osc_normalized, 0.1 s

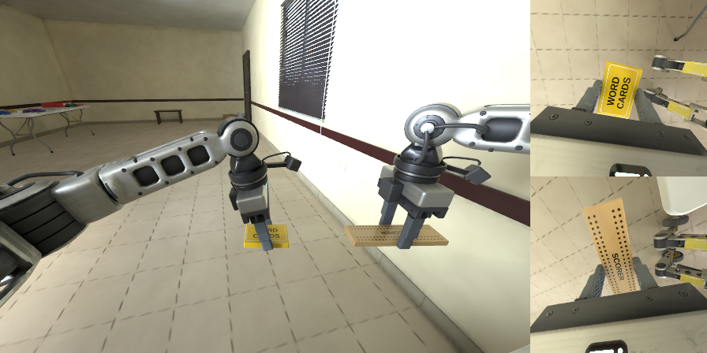R 431 -259 153, 0 0 -100, -100 0 0, 50. L 449 -6 136, 0 -24 -97, -100 0 0, 58. Base. Camera 132 0 412, 91 -1 -42, -1 -100 0

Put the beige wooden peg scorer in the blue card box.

[0.000, 0.000, 0.000, 0.000, 0.000, 0.000, 0.14, 0.000, 0.000, 0.000, 0.000, 0.000, 0.000, -0.01, -0.206, -0.001, 0.049]
